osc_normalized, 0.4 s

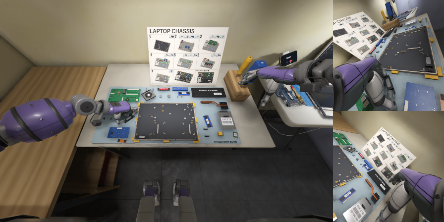R 429 -334 205, 0 0 -100, 94 33 0, 96, tips 15 -12 123, 21 106 124, 4 106 125, -13 107 122. L 411 200 11, -10 -8 -99, -64 77 0, 28, tips 16 -17 107, 16 -77 108, 6 -43 74, -10 -40 66. Base. Head 0 60. Camera 150 0 544, 50 0 -87, 0 -100 0

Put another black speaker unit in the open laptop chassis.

[0.000, 0.000, 0.000, 0.000, 0.000, 0.000, -1.00, 0.000, 0.000, 0.000, 0.000, 0.000, 0.000, 0.000, 0.000, 0.000, 0.000, 0.000, 0.000, 0.000, 0.000, 0.000, 0.000, 0.000, 0.000, 0.61, 0.006, -0.037, 0.000, 0.006, 0.058, 0.000, 0.000, 0.000, 0.000, 0.000, 0.000, 0.000, 0.000, 0.000, 0.000, 0.000, 0.000]
